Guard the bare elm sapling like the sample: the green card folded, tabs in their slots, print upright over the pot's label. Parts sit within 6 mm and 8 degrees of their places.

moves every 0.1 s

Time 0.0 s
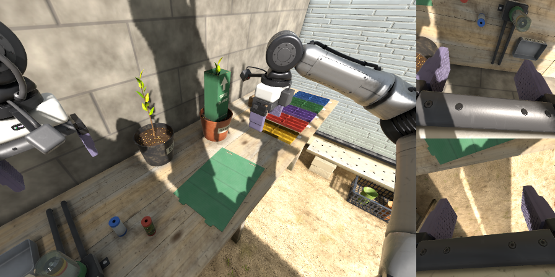C540 R539567347500600500570500572094e611548318 L433555293500600500430500428094e421524213 E454539

hold
B501500497
B503500489
B506500478
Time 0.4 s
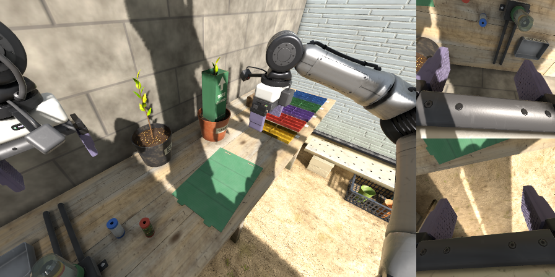C540 R539567346500600500570500572094e610548318 L433555293500600500430500428094e421524212 E454539

B510500466
B513501455
B515501446
B518501438
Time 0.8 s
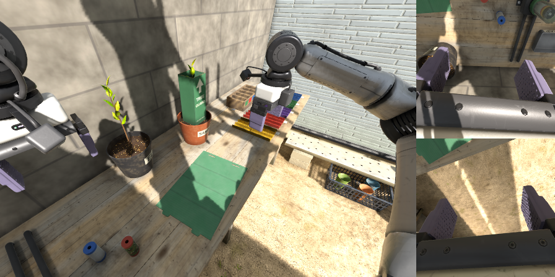C540 R539567346500600500570500572094e609548319 L433555293500600500430500428094e422524211 E454539

B520503431
B522505426
B523505422
B524507419
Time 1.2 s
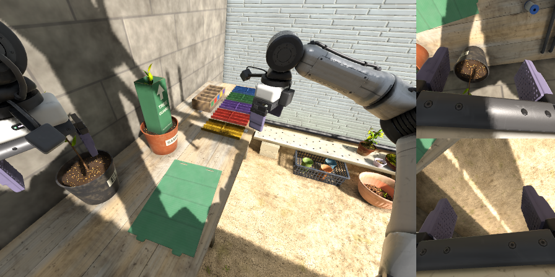C540 R539567346500600500570500572094e608548320 L433555293500600500430500428094e422524210 E454539

B523509419
B522510420
B520510423
B519511427
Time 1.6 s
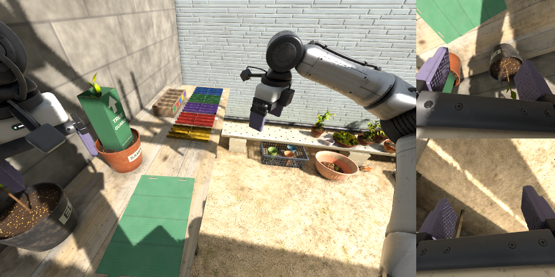C540 R539567347500600500570500572094e609548320 L433555293500600500430500428094e422524210 E454539

B517511432
B514510440
B511509449
B509508458
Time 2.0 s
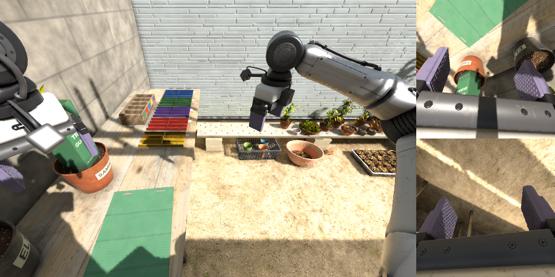C540 R539567347500600500570500572094e610548319 L433555293500600500430500428094e422524212 E454539

B506506468
B504504480
B502502491
hold
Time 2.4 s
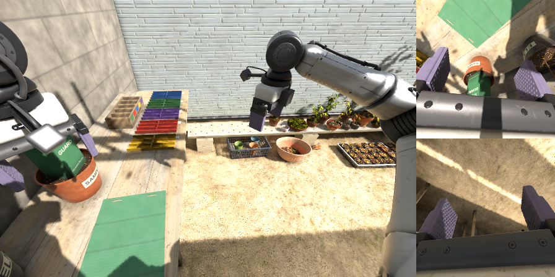C540 R539567347500600500570500572094e611548318 L433555293500600500430500428094e421524213 E454539

hold
hold
hold
E501501
E516507
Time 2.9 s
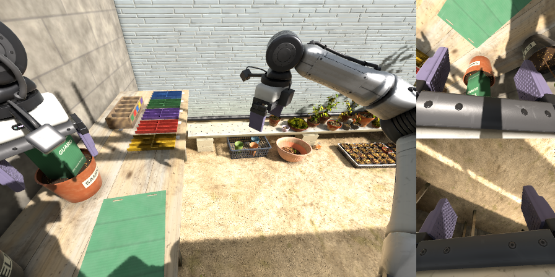C540 R539567347500600500570500572094e611548318 L433555293500600500430500429094e421524213 E454539

E544518
E578532
E607544
E621551
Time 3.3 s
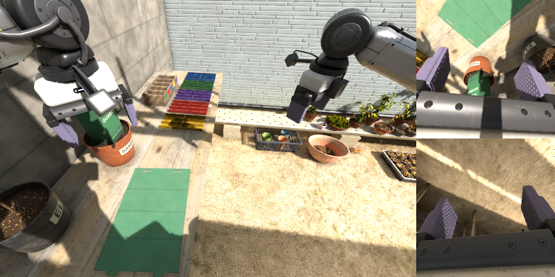C546 R570564333500600500586500551094e632545287 L454552308500600500414500449094e421521235 E469545

E618550
E597541
E563526
hold
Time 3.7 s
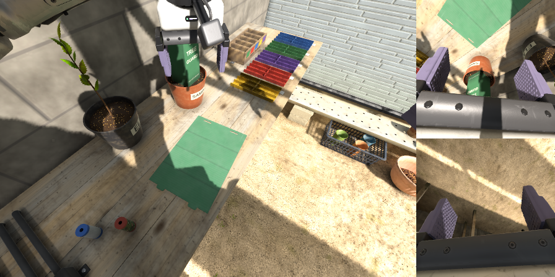C557 R609559295500600500600500510094e646540227 L494547322500600500400500490094e433516269 E494556

hold
hold
hold
hold
hold
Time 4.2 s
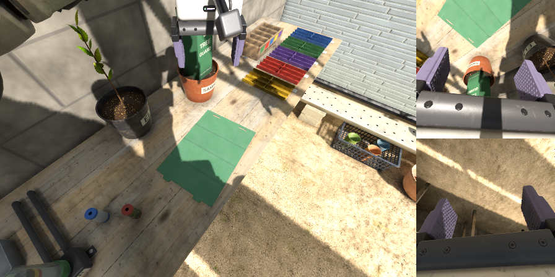C558 R612559290500600500600500506094e646540221 L498547322500600500400500495094e435516272 E497557

R495503502501499500460 L499499496500500498500
R488507504501498500460e500504506 L497497491500501495500
R478512507502497501460e499506512 L494495484499501491500
R470517511503496502500e497506516 L492493477499502487500
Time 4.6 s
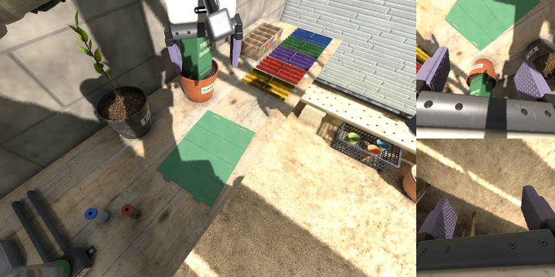C558 R606563292499600502600501509091e645541223 L497546317509600499401509496094e429515271 E497557

R462520514504495502500e495501518 L490491471499502484500
R457523515505494502464 L488489466498502482500
R454525516505494502500 L488488464498502481500
R454526516505494502500 L488489464498503480500
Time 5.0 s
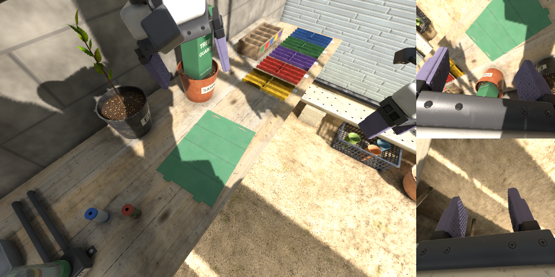C558 R588573299497600508598502517055e642540232 L492541303535594497406535499094e409517267 E497557

R454525516505493502500 L488488464498503480500e454514485
R454524516505493502500 L488488465498503480500e457515484
R454524516505494502500 L488488466498503480500e459518484
R454525516505494502500 L487491469497503480500e462522485
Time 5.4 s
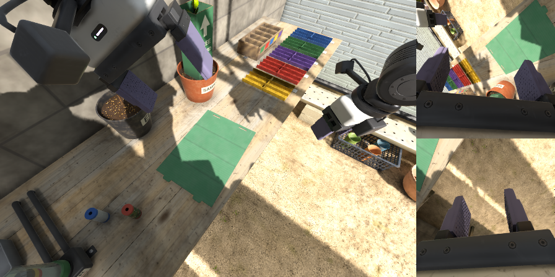C558 R568583306493599515596503526050e635535244 L487536289560580493420560501094e391524260 E497557

R454525516505493502500 L487495475498503481500
R454525517505493502500e473493533 L486501483498503481500
R455524517505494502500e470494533 L486508493498503480500
R455524517505494502500e468497533 L485513501498503480500
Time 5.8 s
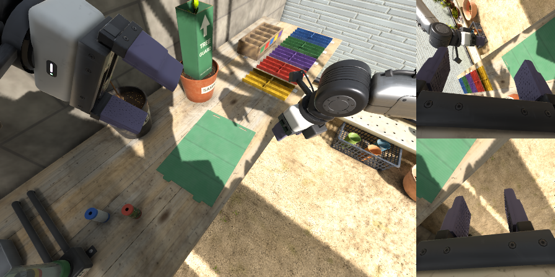C558 R549594312489597520593503536050e623532258 L481538283580560489440580502094e377536255 E497557

R454524517505494502500e467501533 L485517505498503480500
R454524517505493502500e465504533 L484518507498502480500
R454525517506493502500e464506531 L484518507498502481500
R454525517506494502500 L484518507498503481500
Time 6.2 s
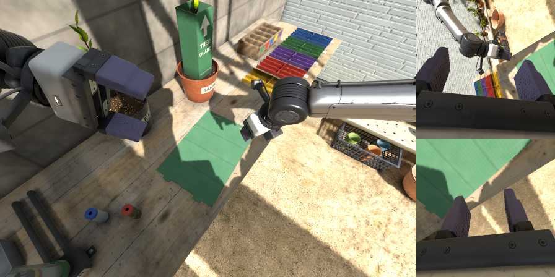C558 R529604319484595526589503545050e609534272 L474545285593535485465594502094e368554251 E497557

R455525517505494502500 L484518507499503481500
R455524517505494502500 L484517507499502481500
R454524517505494501500e459513524 L485516507498502483500
R455523516505494501500e459513521 L487514506498502485500
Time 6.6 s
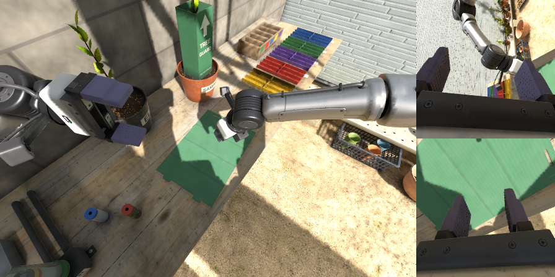C558 R510615326479593530585502553050e592540283 L468552288598509481491600500094e364571247 E497557

R460521515505494502500e463514517 L491509504499501490500
R466518513505495502500 L495505502500501495500
R476513510504496501500 L498502501500501497500
R484508508 L499502501
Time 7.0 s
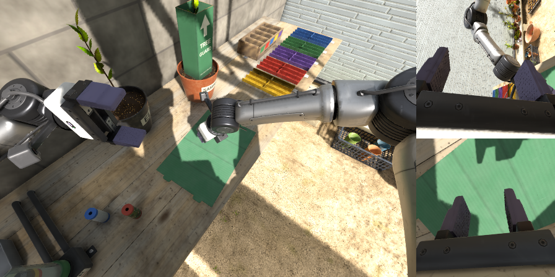C558 R497622330475591534581500559050e579546289 L466554289598501479499600500094e363577245 E497557

R493504505501499500500 L500501500500500499500
hold
hold
R501499500
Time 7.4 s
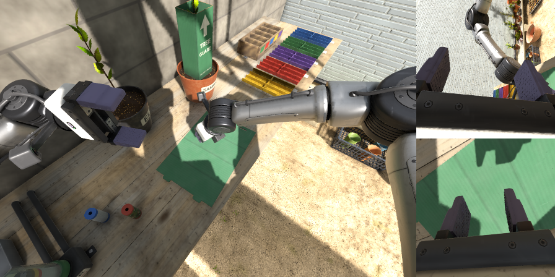C558 R495623331475591534581500559050e577547290 L466554289598500479500600500094e363577245 E497557

hold
hold
R500505501
R500510501
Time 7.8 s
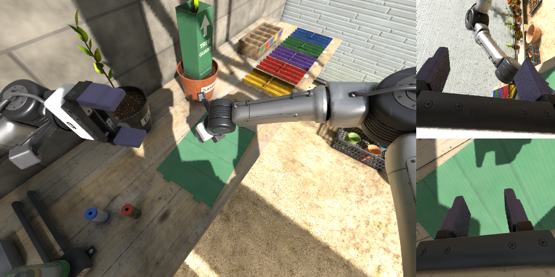C558 R496624331475591534581500559050e577547290 L466554289598500480500600500094e363577245 E497557

R500518502
R499524503
R499528502e493515504
R499527502
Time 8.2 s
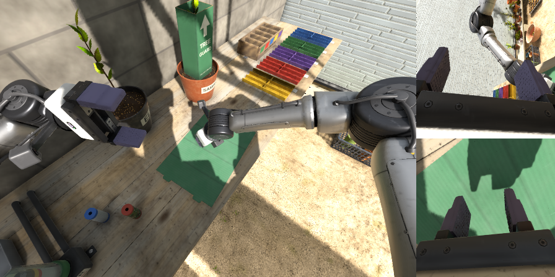C558 R495634332475591534581500559050e575553291 L466554289598500479500600500094e363577245 E497557

R500522502
R500517501
R500511500
R501508499
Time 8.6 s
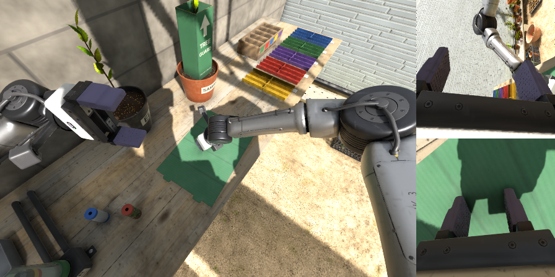C558 R495640332475591534581500559050e574558292 L466554289598500479500600500094e363577245 E497557

R502505498
R505505497
R509505493
R515505488500501500500
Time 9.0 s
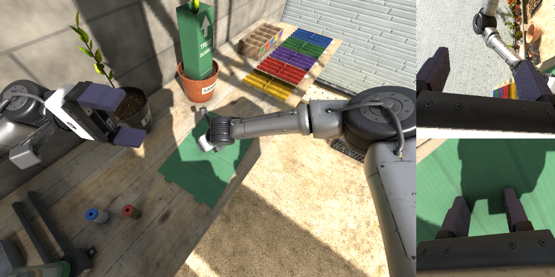C558 R497640331475590535581500559050e576558292 L465554289598500480500600500094e363578245 E497557

R519505484
R522505482499501499500e516496496
R522505481
R523505481499501499500
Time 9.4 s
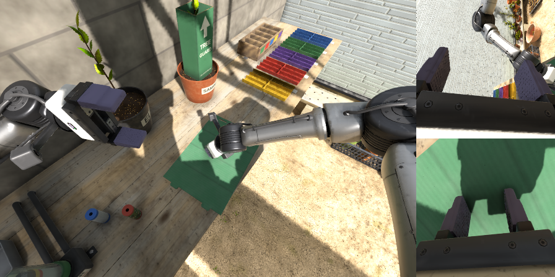C558 R505640325475590535581500558050e583556290 L466555289598500480500600500094e363578245 E497557

R523505481
R523505481499501499500
R523505480
R523505480499501499500
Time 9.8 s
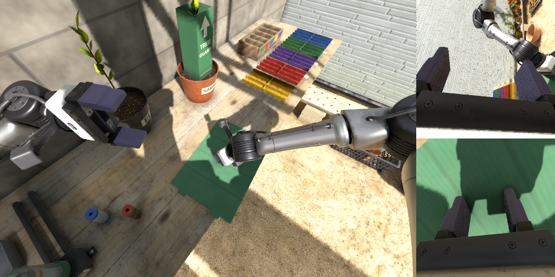C558 R513640318475590535582500557050e592556287 L466555289598500480500600500094e363578245 E497557

R523505481
R522505482499501499500
R520505483e522511490
R517505485499501499500e522513490
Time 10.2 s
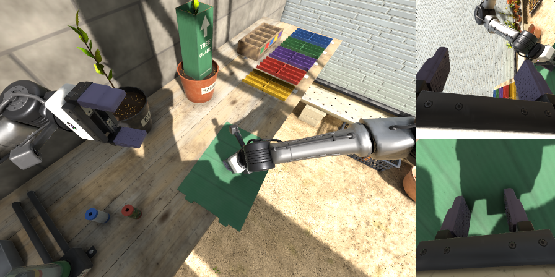C558 R521640312475590536583500556050e602557283 L466554289598500480500600500094e363577245 E497557

R513505488e514509493
R510505491e507503496
R506505494e504502498
Re500501500
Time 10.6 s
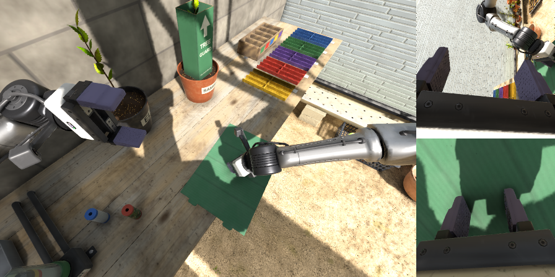C558 R524640310476590536583500556050e606559280 L466554289598500480500600500094e363577245 E497557

hold
hold
R503500497499501501485
R505494497498502503500
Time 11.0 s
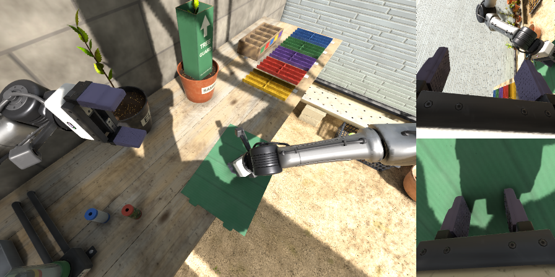C558 R525639309475590535583501555050e606559280 L466554289598500479500600500094e363577245 E497557

R508485498498502507500
R510478501498503510500
R515478501497505513500
R519483498496506515500
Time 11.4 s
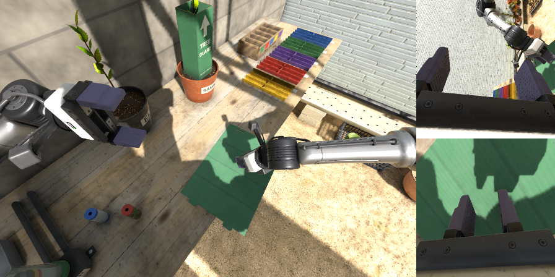C558 R530631309463587534585517550035e616557273 L466554289598500480500600500094e363577245 E497557

R522490497496506517500
R523495497496506518500e533508468
R524498497496506518500e531508467
R525498497496506518500
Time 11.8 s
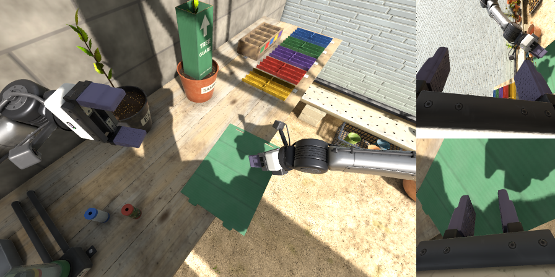C558 R540629308445577533582541541035e630560260 L466554289598500480500600500094e363577245 E497557

R525499497495507518500e527515465
R525499497495507518500e523516466
R525499497496506518500
R526499497496506518500
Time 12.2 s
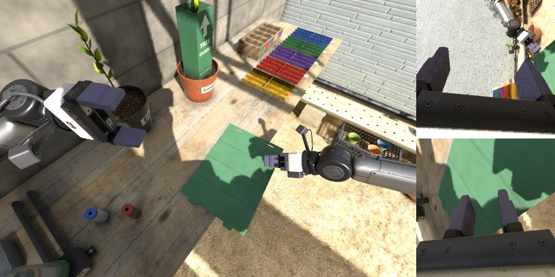C558 R550628306430562534571564530035e640566246 L466554289598500480500600500094e363577245 E497557

R526499497496507518500
R525499498496507518500
R522501499496506518500
R519502501496506518500
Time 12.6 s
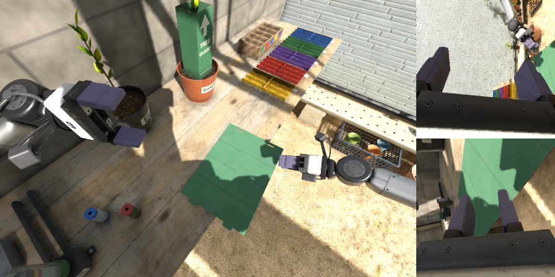C558 R561628306419545538554582519035e646575232 L466554289598500480500600500094e363577245 E497557

R513504502497505515500
R507505503498504511500
R504505504499503508500
R503505504499502508500
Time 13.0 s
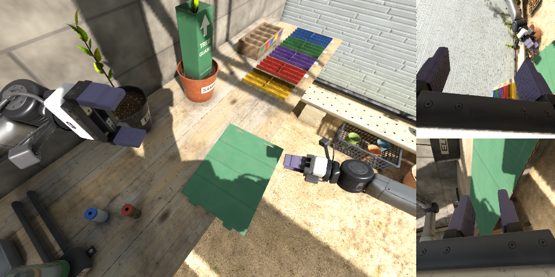C558 R564630307415533542542590514035e647581227 L466554289598500480500600500094e363577245 E497557

R504506503498502508500
R504508504497503509500
R503509506498504510500
R503510506498504510500
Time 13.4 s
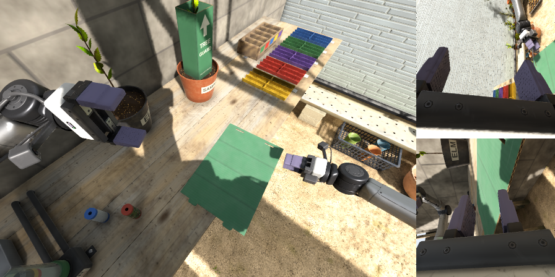C558 R566634309413523545530595509035e645592224 L466554289598500479500600500094e363577245 E497557

R504512507497505513500
R506514509496506516500
R506515509496506516500
R505513508497506514500
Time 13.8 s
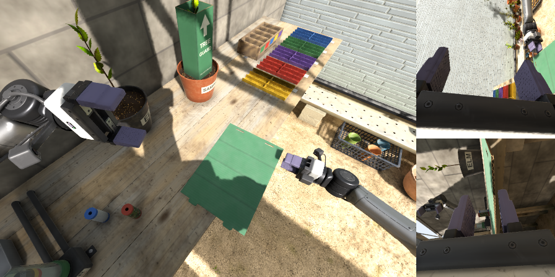C558 R568639313414507550509600502035e640609219 L466554289598500479500600500094e363577245 E497557

R504510507498505511500
R503507505499503507500
R502503502499501503500
R501501501
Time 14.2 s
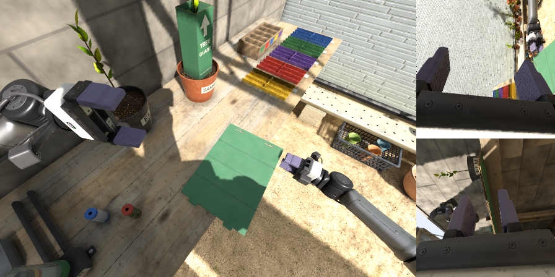C558 R569642314416500554500600500035e635618216 L466554289598500480500600500094e363577245 E497557

hold
hold
R497500501e496506499
R494500503e493509500
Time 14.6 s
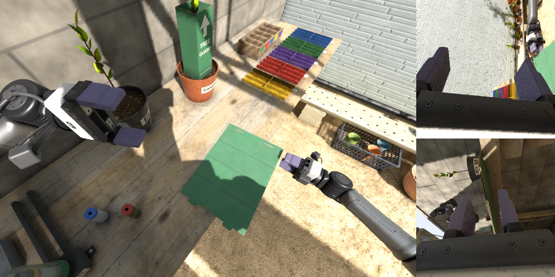C558 R568642315416501554500600500035e635619216 L466554289598500480500600500094e363577245 E497557

R490500506e491511503
R487499508e490513505
R485500510e488514507
R483500511e487514508
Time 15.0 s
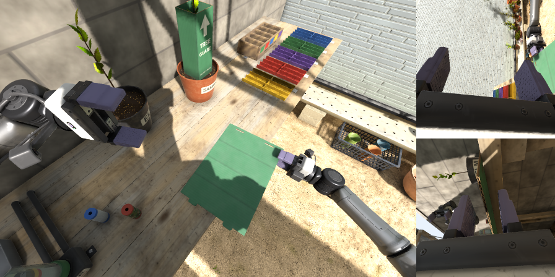C558 R563642318416501554500600500035e631624218 L466554289598500479500600500094e363578245 E497557

R484500510e486513508
R486500508e488512506
R491500506e491509504
R494500504
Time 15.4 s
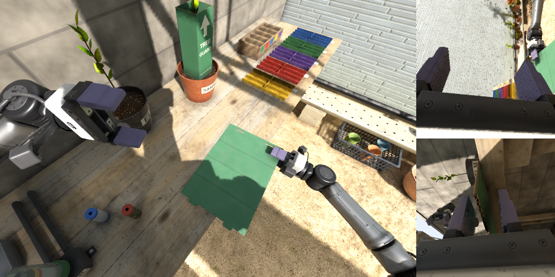C558 R558642321416500554500600500035e626629221 L466554289598500479500600500094e363577245 E497557

hold
hold
hold
R500500500500500501465
hold
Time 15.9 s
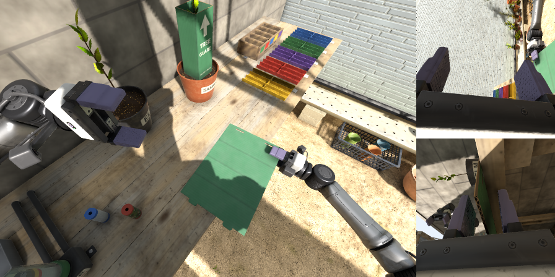C558 R557642322416500554500600500035e625630221 L466554289598500479500600500094e363577245 E497557

hold
hold
hold
hold
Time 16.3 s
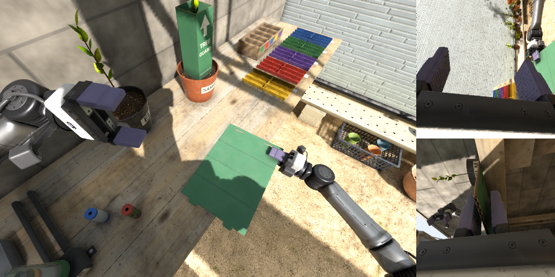C558 R557642322416500554500600500012e625630221 L466554289598500479500600500094e363577245 E497557

hold
hold
hold
hold
R500496500 L500500501500500500460
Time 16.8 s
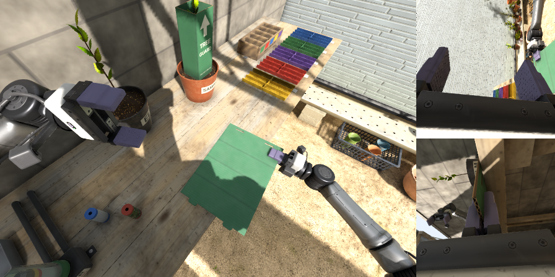C558 R557642322416500554500600500002e625630221 L466554289598500479500600500094e363577245 E497557

R500491500e500500498 L500500501500500500460
R500484500e501499498 L500500501500500500460
R499477500500500500500 L500500500500500500460
R499468502 L500500500500500500460
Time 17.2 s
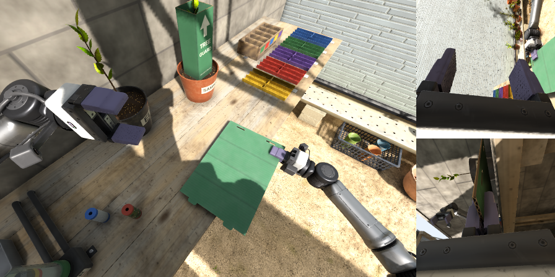C558 R557636322416500554500600500002e626629221 L466554289598500479500600500073e363578245 E497557

R499461504500499500500 L500500500500500500462
R498455505500497501500
R496453506500496501500
R495451507499496500500
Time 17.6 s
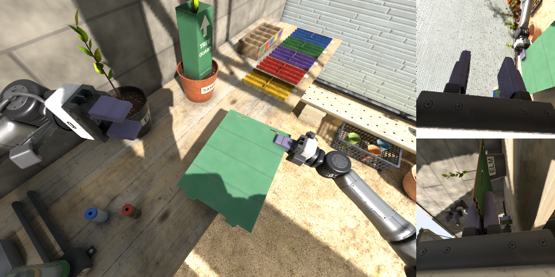C558 R556618323414500551500600500002e632619227 L465554289598500480500600500037e363578245 E497557

R495449508499496500500e512469521
R496448508499496501500e510469521
R496449508500496501500
R495450508500496500500
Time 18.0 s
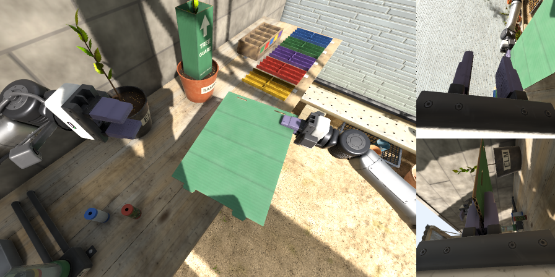C558 R554596327411500546499600498002e636607235 L465554289598500479500600500035e363578245 E497557

R494450509499495500500
R492451512499494501500
R491452515499493501500
R489455519499491501500e484483536
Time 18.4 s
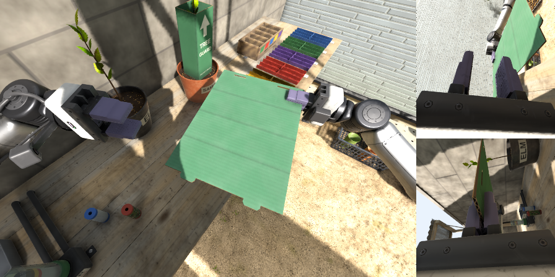C558 R551575332408500538499600497002e633598247 L465554289598500479500600500035e363578245 E497557

R487457521498490501500
R487462520498490501500
R489468517499492501500
R492477513499494501500 L500500500
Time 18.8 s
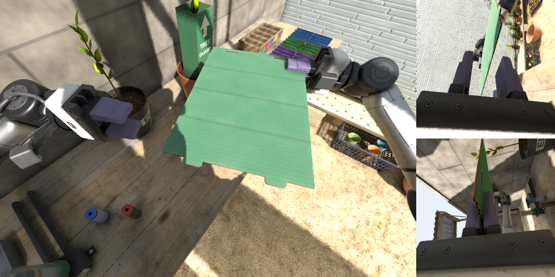C558 R546559340403500524499600495002e624592262 L465554289598500479500600500035e363578245 E497557

R495485508499496501500
R498493504
R499498501
R500500500500500500500
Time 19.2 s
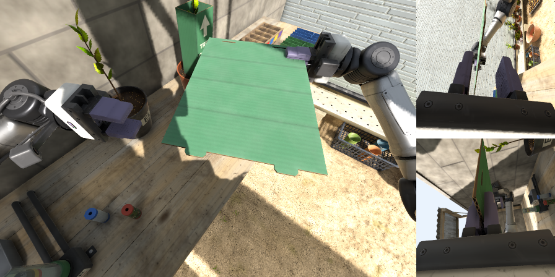C558 R544555342402500521498600494002e621590266 L466554289598500479500600500035e363578245 E497557

hold
hold
L504500499
L509499498
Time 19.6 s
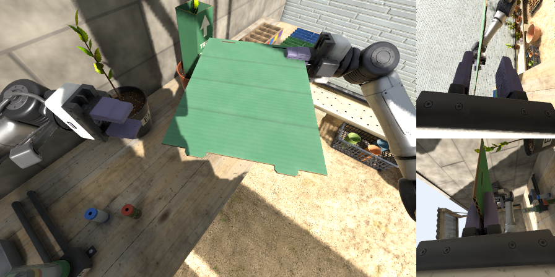C558 R544555342402500521499600494002e621590266 L466554289598500480500600500035e363578245 E497557

L517498496499500500500
L523498495
L528498494498501500500
L529498494
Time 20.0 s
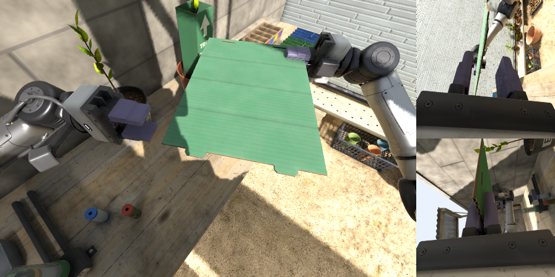C558 R545555342402500521499600494002e621590266 L475553287598500479500600498035e367578251 E497557

L528498494499500501500
L525499494
L522499495
L520500496
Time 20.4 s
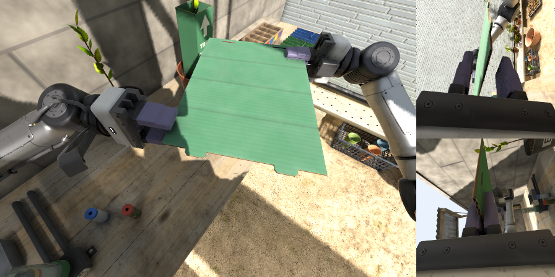C558 R545555342402500521499600494002e621590266 L486553285598500479499600497035e372576257 E497557

L518500496
L516500497e508494509
L511500498
L507500499
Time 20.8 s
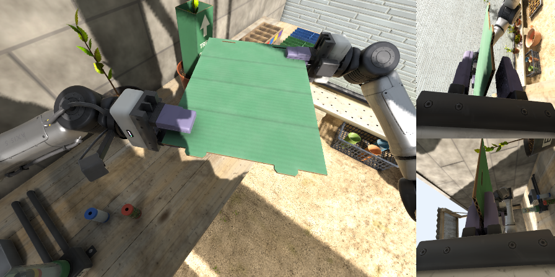C558 R545555342402500521499600494002e621590266 L493553284598500479499600498035e376575261 E497557

L503500499
hold
hold
L500500500500500500465
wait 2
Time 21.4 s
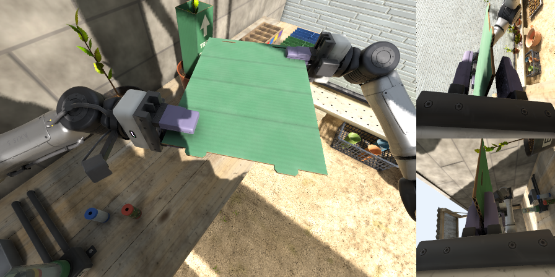C558 R545555342402500521499600494002e621590266 L494553283598500479499600497035e376575261 E497557

hold
hold
hold
hold
